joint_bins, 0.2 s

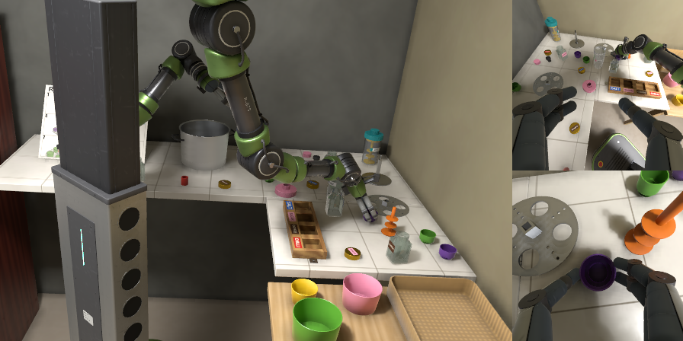R joints 19 16 66 29 -39 93, 656 -430 931, 33 -44 -84, -78 -62 2, 45, tips 0 -31 145, 12 31 147, -12 30 147. L joints -6 -5 138 67 -108 69, 430 20 1247, 53 -55 -64, -72 -70 0, 60, tips 0 39 146, 12 -38 146, -12 -38 146. Torso joints 817. Base. Camera -751 -980 1708, 73 55 -41, 63 -78 8

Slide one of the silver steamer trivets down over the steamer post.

128 126 135 126 123 130 58 128 131 127 128 126 127 128 125 127 128 128 128 128 128 128 121 128 128 128 128 128 128 128 128 128 128 128 128 128
